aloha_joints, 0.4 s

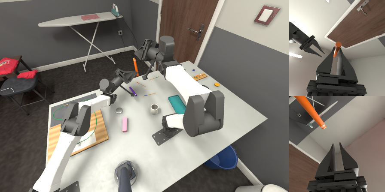R joints -16 -30 130 -11 61 22, 427 -307 318, 98 22 2, -21 90 37, 17. L joints 48 70 56 -69 59 49, 431 -290 187, 9 -88 47, 88 -15 -44, 14. Camera -94 -40 642, 55 -33 -76, -52 -86 0
[0.840, 1.224, 0.969, -1.204, 1.022, 0.856, 0.19, -0.287, -0.527, 2.262, -0.191, 1.063, 0.392, 0.22]

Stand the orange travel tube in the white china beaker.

[0.840, 1.150, 1.081, -1.184, 0.927, 0.718, 0.13, -0.065, -0.566, 2.075, 0.393, 1.487, 0.420, 0.58]
